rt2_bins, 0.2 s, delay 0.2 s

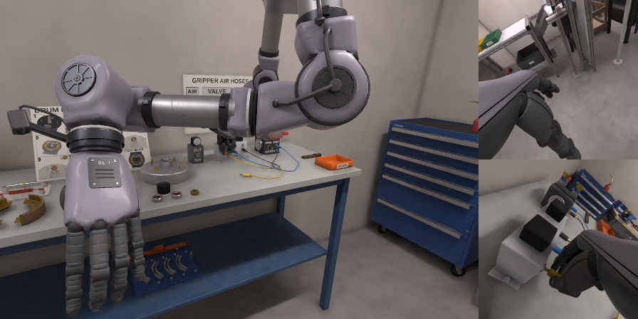R 213 -545 913, 0 0 -100, -86 -51 0, 8, tips 14 36 124, 21 58 126, 5 58 125, -12 42 56, -28 40 51. L 285 451 1049, 21 0 -98, 58 -80 13, 96, tips 15 12 123, 26 -105 124, 5 -106 125, -16 -106 122, -40 -102 103. Base. Camera 79 724 1281, 5 -95 -30, -100 -6 3

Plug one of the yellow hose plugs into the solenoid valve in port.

0 129 126 129 129 127 128 255 128 128 128 128 128 128 128 128 128 128 128 128 128 128 128 128 128 128 128 128 128 0 128 128 128 128 128 128 128 128 128 128 128 128 128 128 128 128 128 128
